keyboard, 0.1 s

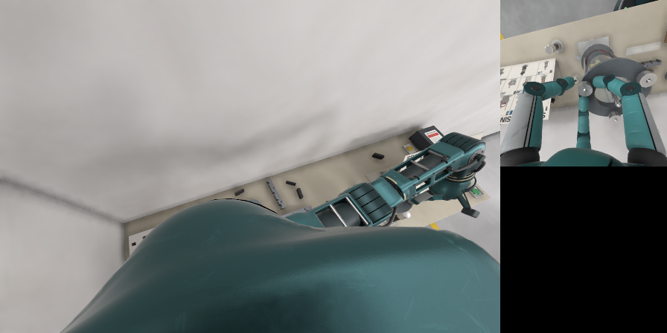R 543 598 213, 1 100 0, -93 1 38, 34, tips 0 -25 152, 23 13 152, -21 12 152. Base. Head -20 62. Camera 1700, 0 88 47, 100 0 0

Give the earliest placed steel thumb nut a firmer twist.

> x1
